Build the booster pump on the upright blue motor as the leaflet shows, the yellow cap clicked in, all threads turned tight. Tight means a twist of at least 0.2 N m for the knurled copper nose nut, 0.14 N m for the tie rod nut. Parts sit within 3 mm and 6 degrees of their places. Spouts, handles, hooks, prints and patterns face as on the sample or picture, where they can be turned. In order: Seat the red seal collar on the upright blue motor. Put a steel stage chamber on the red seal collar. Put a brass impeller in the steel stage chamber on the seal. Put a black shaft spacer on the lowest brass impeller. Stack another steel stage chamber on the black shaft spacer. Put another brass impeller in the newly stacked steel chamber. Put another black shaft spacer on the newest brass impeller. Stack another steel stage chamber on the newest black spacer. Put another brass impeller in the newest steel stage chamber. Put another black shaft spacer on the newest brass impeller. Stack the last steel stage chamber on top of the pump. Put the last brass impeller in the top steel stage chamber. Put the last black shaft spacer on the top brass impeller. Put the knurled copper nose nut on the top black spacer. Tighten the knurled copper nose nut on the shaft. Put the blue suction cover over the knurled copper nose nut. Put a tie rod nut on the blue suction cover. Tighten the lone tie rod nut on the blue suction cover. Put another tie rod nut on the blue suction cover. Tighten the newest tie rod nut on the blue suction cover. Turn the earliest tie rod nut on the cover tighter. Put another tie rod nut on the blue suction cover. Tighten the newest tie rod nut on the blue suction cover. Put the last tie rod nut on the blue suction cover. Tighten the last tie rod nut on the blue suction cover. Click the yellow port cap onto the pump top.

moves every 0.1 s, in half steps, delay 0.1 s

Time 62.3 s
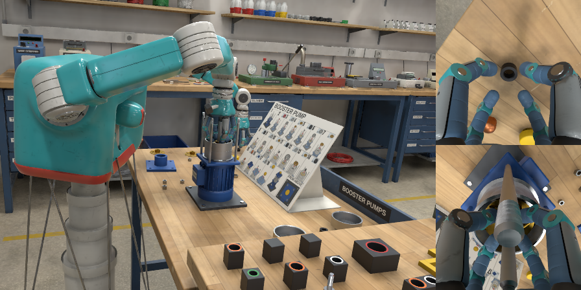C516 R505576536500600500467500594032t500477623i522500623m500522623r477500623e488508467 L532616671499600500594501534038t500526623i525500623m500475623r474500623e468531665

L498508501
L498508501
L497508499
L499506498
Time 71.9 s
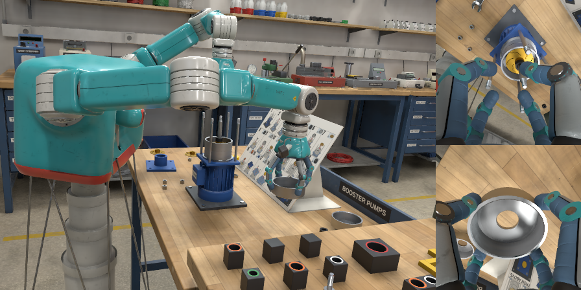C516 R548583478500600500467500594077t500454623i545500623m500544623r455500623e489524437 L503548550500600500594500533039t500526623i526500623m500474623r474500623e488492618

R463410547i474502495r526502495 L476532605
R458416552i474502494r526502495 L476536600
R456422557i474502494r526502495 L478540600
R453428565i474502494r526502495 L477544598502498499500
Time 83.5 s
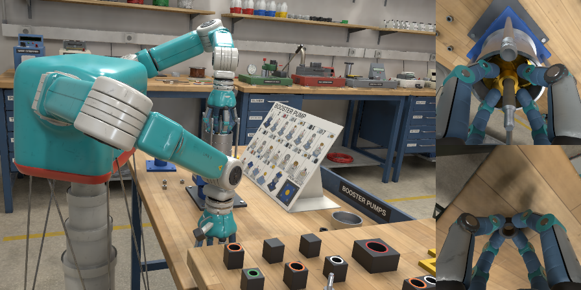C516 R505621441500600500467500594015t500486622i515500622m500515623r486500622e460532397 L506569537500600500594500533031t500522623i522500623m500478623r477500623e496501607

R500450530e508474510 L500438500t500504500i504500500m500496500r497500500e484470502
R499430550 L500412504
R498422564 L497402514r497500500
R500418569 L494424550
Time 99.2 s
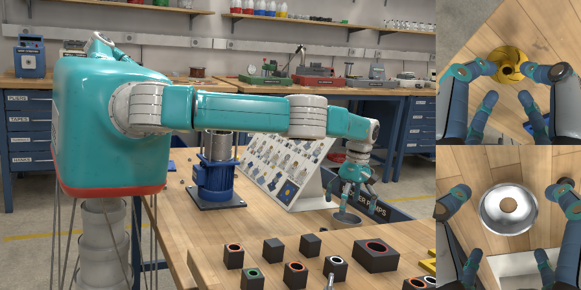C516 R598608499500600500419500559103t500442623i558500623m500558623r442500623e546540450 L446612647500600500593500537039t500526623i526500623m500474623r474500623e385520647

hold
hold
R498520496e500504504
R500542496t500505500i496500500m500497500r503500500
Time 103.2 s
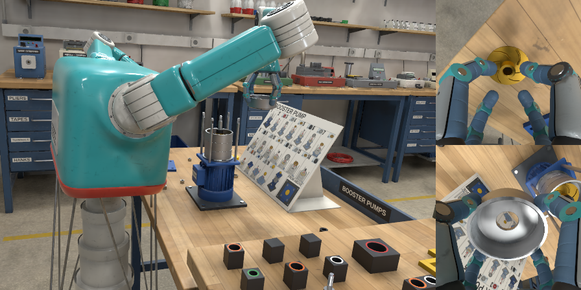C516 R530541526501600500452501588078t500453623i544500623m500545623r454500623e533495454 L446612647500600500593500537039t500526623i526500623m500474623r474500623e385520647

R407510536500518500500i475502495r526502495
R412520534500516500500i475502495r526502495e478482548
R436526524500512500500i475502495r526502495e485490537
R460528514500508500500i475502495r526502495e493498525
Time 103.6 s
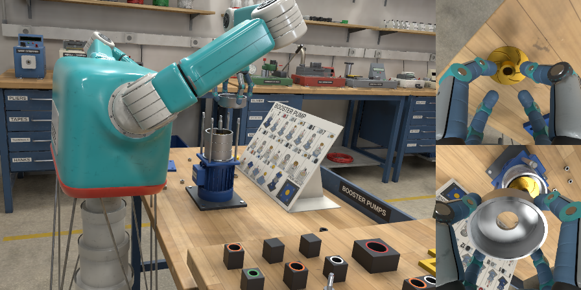C516 R510544534500600500463500593078t500453623i544500623m500545623r454500623e529491465 L446612647500600500593500537039t500526623i526500623m500474623r474500623e385520647

R483516505i475502495r526502495
Ri475502495r526502495
R500496500i475502495r526502495
Ri475502495r526502495
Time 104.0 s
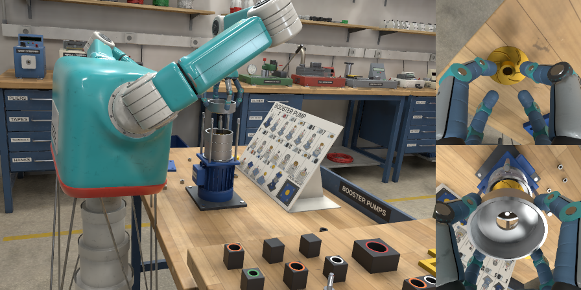C516 R505549536500600500467501594078t500453623i544500623m500545623r454500623e528491468 L446612647500600500593500537039t500526623i526500623m500474623r474500623e385520647

Ri475502495r526502495
Ri475502495r526502495
R497502499t500510499i477502495m500477496r524503496 L499508498
R497516499t500509499i477503496m500478496r523503496 L497530497
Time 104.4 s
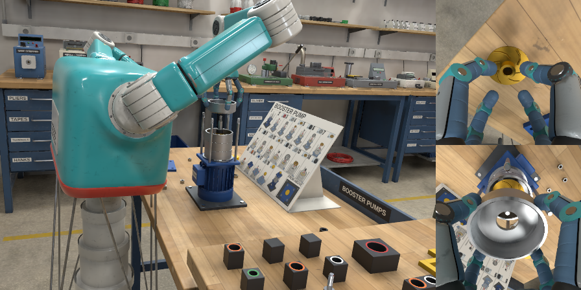C516 R505549536500600500467500594078t500453623i544500623m500545623r454500623e528491468 L446612647500600500593500537039t500526623i526500623m500474623r474500623e385520647

R499532498i477503495r523503496 L495538498t500492500i491500500m500508500r509500500
R499544498t500508499i478503495m500479496r523503496 L496532500t500488500i487500500m500511500r512500500
R497548499i478503496r523503496 L497518499t500488500i487500500m500512500r513500500
R497544499i478503496r523503496 Lt500494500i493500499m500511500r506500499
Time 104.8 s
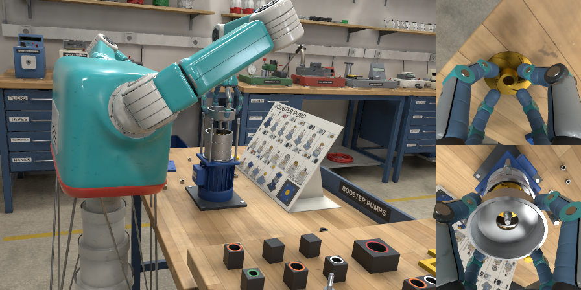C516 R506556536500600500467500594078t500453623i545500623m500545623r454500623e530494469 L445619647500600500593500537029t500520623i521500624m500479623r479500624e388522648

R497534499i478503496r522503496e505512507 L499498498t500497500i494500499m500505500r506500499
R500520500i478503496r522503496e502506504 Lt500497498i494500497m500503498r506500497
R497510499t500504500i489502499m500490499r511502499e501502502 Lt500491496i487500494m500510494r513500494
R497502499t500500501i500500501m500500501r501500500 Lt500487493i480500489m500518489r520500489
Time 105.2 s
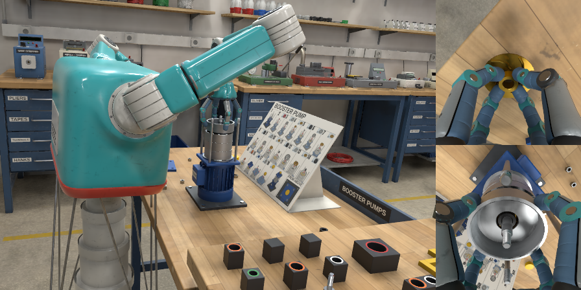C516 R505564536500600500467500594078t500453623i545500623m500545623r454500623e532497471 L445620646500600500593500537018t500515624i515500624m500485624r484500624e388523649

R499496498t500498500i501500500m500501500r499500500 Lt500486492i479500487m500519488r521500487
Rt500497500i502500500m500502500r497500500 Li479500488m500519489r521500488
Rt500496499i503500499m500503499r497500500
Rt500495500i508500500m500507500r494500500 Lm500518490
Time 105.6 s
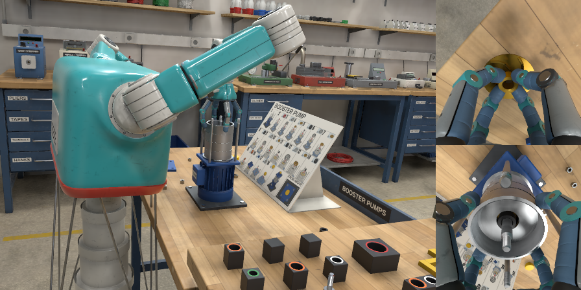C516 R505565536500600500467500594083t500451623i547500623m500547623r452500623e532497471 L445620646500600500593500537015t500514623i514500623m500486622r486500623e388523649

Rt500496500i507500500
Ri505500500r497500500
hold
hold
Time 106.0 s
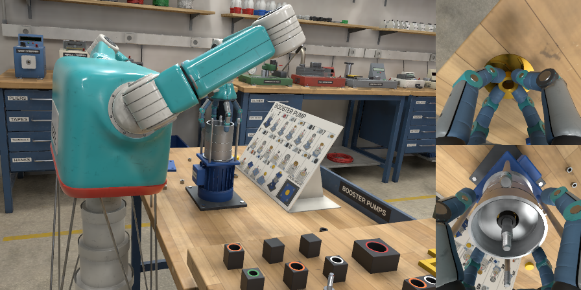C516 R505564536500600500467500594093t500446623i554500623m500553623r447500623e532497470 L445620646500600500593500537015t500514623i514500623m500486622r486500623e388523649

R500470500 L506476489
R501442497t500507500i496500500m500496500r504500500 L515452474
R518426486t500514500i488500500m500488500r512500500 L525434455
R539428473i488500500r512500500 L531428440
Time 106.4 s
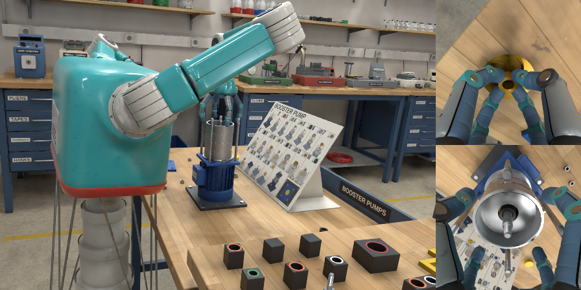C516 R506559536500600500467500594093t500447623i554500623m500553623r447500623e531495469 L447616644500600500593500537015t500514623i514500623m500486623r486500623e387521648

R564452456i488500500m500488500r512500500e509494438 L538426430
R581478445i488500500m500488500r512500500e516506429 L541430427e535484505
R590500439t500508500i488500500m500488500r512500500e520520427 L541432425e545482505
R590514439t500512500i488500500m500488500r512500500e519526430 L542432424500502500500e554482506
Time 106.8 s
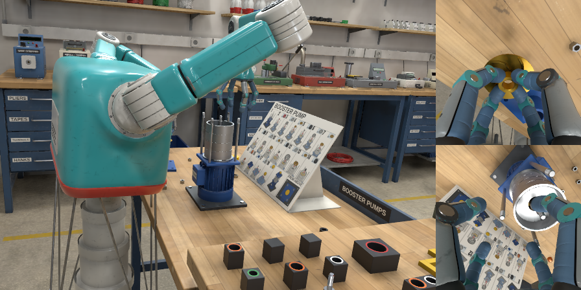C516 R521548526500600500467500594065t500460623i538500623m500538623r462500623e533495453 L456599628500600500593500537015t500514623i514500623m500486622r486500623e394517649

R588526440t500512500i489500500m500489500r507500500e517532435 L542434422e562482505
R582534443500498500500t500506500i495500500m500494500r505500500e515532442 L542438422e569478500
R581544443m500498500r502500500e513536447 L542438422e576474495
R578550447t500505499i493500498m500493498r508500498e512536454 L542438422e580470489
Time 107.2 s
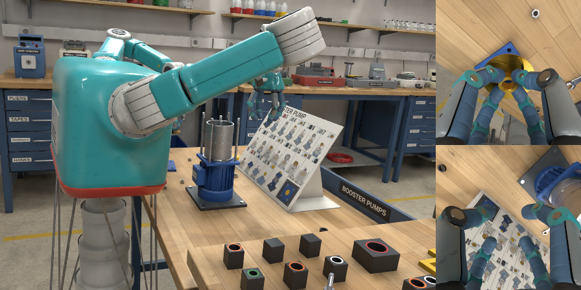C516 R538554515500600500466500594042t500472623i528500623m500527623r471500623e536500442 L464587613500600501593500536015t500514623i514500623m500486622r486500623e405514649

R573560451t500503500i498500500m500498500r503500500e510538461 L544438422498502501500e584468483
R569566452t500505498i493500498m500493498r506500498 L543440420e585466476
R565572454t500499500i501500501m500502501r499500501 L545442419e583464470
R560576456t500499500 L543442420e581464460
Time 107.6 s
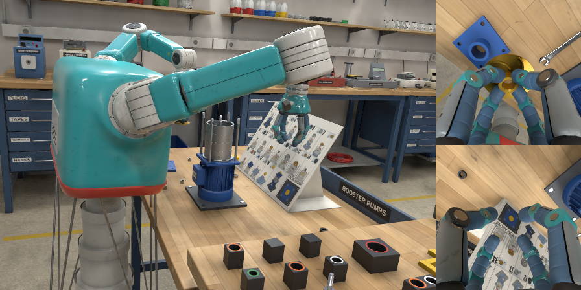C516 R555567504499600500466500594035t500475623i524500623m500524623r476500622e538508434 L473574596500600501594500535015t500514623i514500623m500486622r486500623e423507645

R555582460i503500501m500503501 L543444420e579464455
R552586464 L544444417499502498500e575466450
R549588467 L544446417e572468443
R544592469 L544450417e567470438
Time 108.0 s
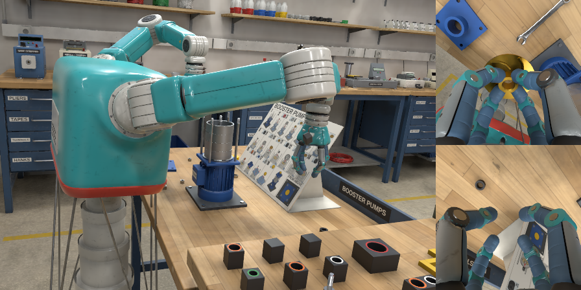C516 R567585495499600500466500594037t500475623i525500623m500525623r475500623e541517430 L483562578500600501594500535015t500514623i514500623m500486622r486500623e440499635

R538590471 L546450416e563472433
R534588473 L545452415e560474426
R527572480 L547456414498502501500e557478423
R518552486499498498500 L546464412
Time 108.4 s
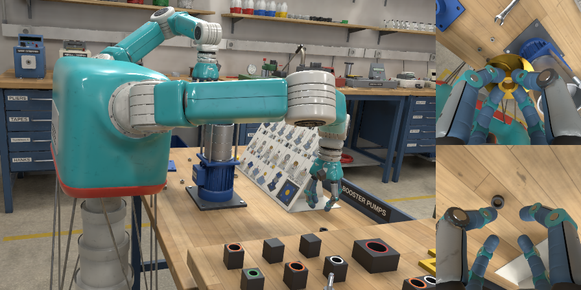C516 R577608488499600500466500594037t500474623i526500623m500525623r475500623e543530430 L494551558500600500594500534015t500514623i514500623m500486622r486500623e458492616

R508524493 L546476412
L544490417
R498496501 L531510440
L515526468499502498500
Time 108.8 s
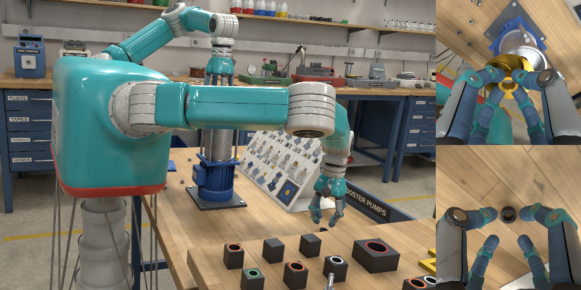C516 R579613487500600500465500594037t500474623i526500623m500525623r475500623e544532431 L503547541499600500594501534015t500514623i514500623m500486622r486500623e466491602

L505520487
L498506496
L497498499
hold
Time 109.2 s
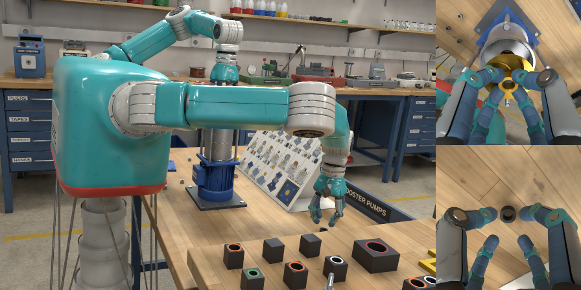C516 R579613487500600500465500594037t500474623i526500623m500525623r475500623e544532431 L506551537500600500594500533015t500514623i514500623m500486622r486500623e469493599

R499500498 L498498501
R500520500 L497508499
R500538500t500503500i496500500m500495500r505500500 L497518499
R498536501t500511500i488500500m500488500r512500500 L497520499
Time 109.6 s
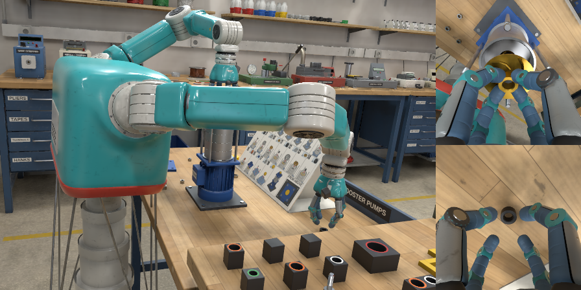C516 R579615487500600500465500594037t500474623i526500623m500525623r475500623e544533431 L506552537500600500594500533015t500514623i514500623m500486622r486500623e469493599

R498524501502500499500t500511500i488500500m500487500r513500500 L497518499
R497510499t500512500i488500499m500489499r511500499 L497518499
Rt500503498i494500497m500493497r507500497 L497518499
R499500498t500507496i488500493m500487493r512500493 L498524501
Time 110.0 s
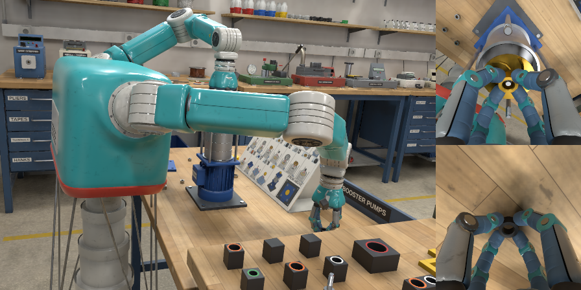C516 R579621488500600500465500594018t500484624i516500624m500516624r484500624e544537432 L506557537500600500594500533015t500514623i514500623m500486622r486500623e470495599

Rt500511492i481500488m500480488r519500488 L498528501i480501488r520501489
Rt500512493 L497524499i480501488r520501489
Ri482500490 L497516499502500499500t500490495i484501492m500514493r516501492
Lt500497499i494500498m500505498r506500498
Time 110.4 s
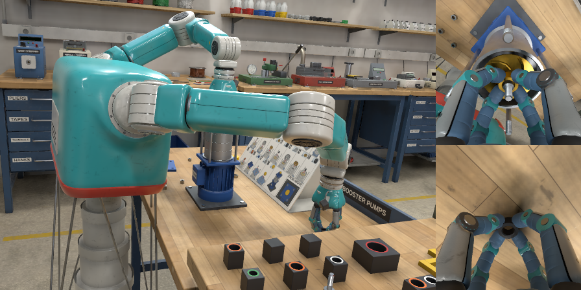C516 R579621487500600500465500594015t500485622i515500622m500514623r486500622e544537432 L506563537500600500594500533015t500514623i514500623m500486623r486500623e472498599

Lt500501500i501500500m500499500r499500500
Lt500502500i502500500m500498500r498500500
L500496500t500503499i503500499m500497499r497500499
Lt500504499i504500499m500496499r496500499
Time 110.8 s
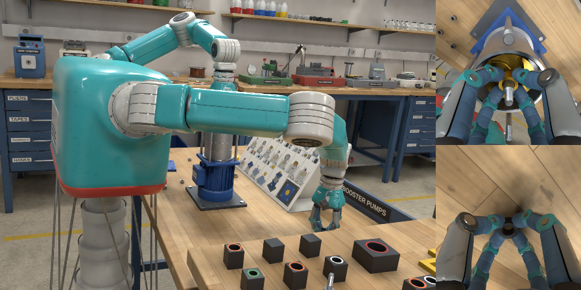C516 R579621487500600500465500594015t500485622i515500622m500514623r486500622e544537432 L506564537500600500594500533019t500516623i516500624m500483623r483500624e472498599

Lt500506500i507500500m500494500r494500500
Li506500500r495500500
Lm500497501
R498492501 L497494499
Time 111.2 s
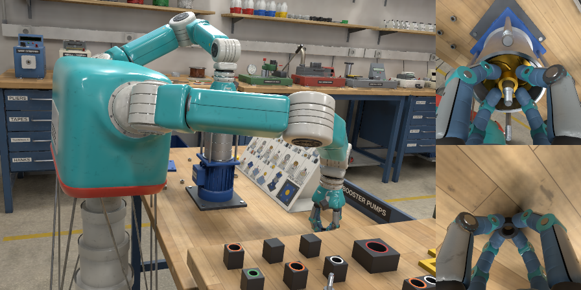C516 R579621487500600500465500594015t500485622i515500622m500514623r486500622e544537432 L506564537500600500594500533030t500522623i522500623m500478623r478500623e472498599

R496472502 L497472499
R492446506 L499446503t500504500i504500500m500496500r496500500
R479422513 L500426515500496500500t500505500i505500500m500495500r495500500
R469408519e492450490 L500422532500492500500t500505500
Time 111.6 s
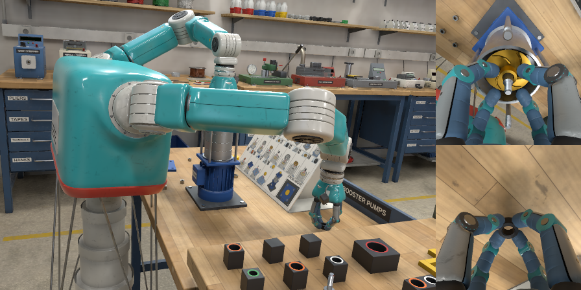C516 R579616488500600500465500594015t500485622i515500622m500514623r486500622e544534431 L506558537500600500594500533033t500523623i523500623m500477623r477500623e471495599

R461404527e490442497 L502448564500484500500
R452408530 L503484592500478500500e462496561
R445412535 L505512602500476500500
R443414536501502502500 L504522600500476500500
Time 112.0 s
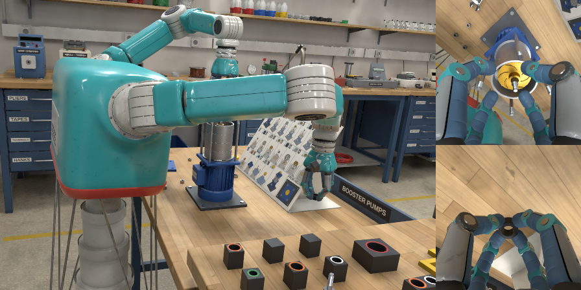C516 R569594495501600500465500594015t500485622i515500622m500514623r486500622e541519430 L507548553500600500589500545042t500528623i527500623m500473623r473500623e462492612

R440420538 L503532598501476502500
R439422540 L503534598502476499500
R436424544 L504538595502478499500
R431426543 L504542594500478500500
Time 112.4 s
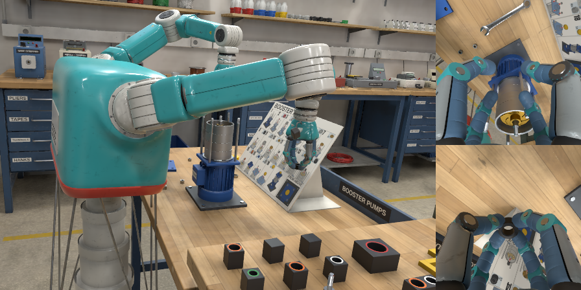C516 R558579502500600500466500594015t500485622i515500622m500514623r486500622e540514432 L508554572500600500581500559042t500528623i528500623m500473623r473500623e456496622

R431430543 L504544594500478500500
R430432546 L504546594502478499500
R426434547e488458544 L502550590502478499500
R426438547e485456547 L503552587500478500500
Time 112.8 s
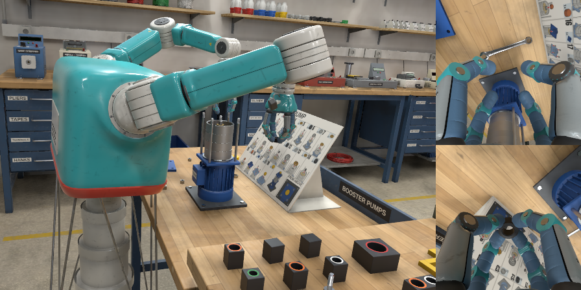C516 R541562513500600500466500594015t500485622i515500622m500514623r486500622e538503442 L509566595500600500568500573042t500528623i528500623m500473623r473500623e448505634

R425442548500502500500 L503552587500480500500
R423446549 L503554587502480499500
R420450552 L503556585502480499500
R416458554e475466564 L502560584500480500500
